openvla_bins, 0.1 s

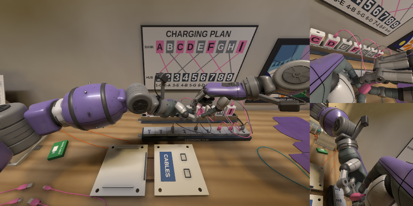R 154 29 383, -35 69 63, -81 -56 16, 11, tips 15 28 125, 15 65 125, 7 43 74, -10 40 66. L 151 53 386, 87 47 -12, -20 11 -97, 4, tips 17 -33 107, 18 -59 107, 6 -45 63, -10 -43 55. Base. Head 0 33. Camera 442, 0 -84 -54

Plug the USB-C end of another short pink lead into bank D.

128 128 128 129 128 127 30 128 128 128 128 127 128 128 128 128 128 128 128 128 128 128 128 128 128 0 128 128 128 128 128 128 128 128 128 128 128 128 128 128 128 128 128
